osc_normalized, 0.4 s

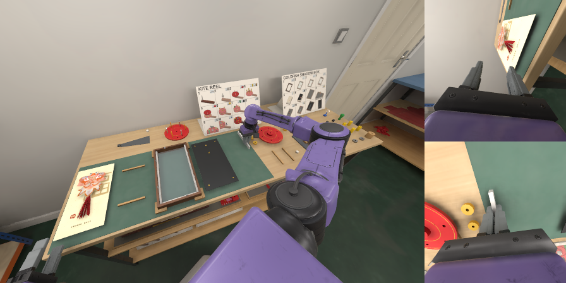R 410 -615 17, 0 0 -100, 40 92 0, 7. L 514 263 75, 91 -40 -12, -11 5 -99, 54. Base. Head -43 45. Camera 110 -56 623, 52 -48 -71, -68 -73 0

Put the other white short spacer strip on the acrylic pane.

[0.018, 0.027, 0.222, 0.000, 0.001, 0.022, 1.00, 0.000, 0.000, 0.000, 0.000, 0.000, 0.000, -0.15, 0.000, 0.000, 0.000, 0.000, 0.000]
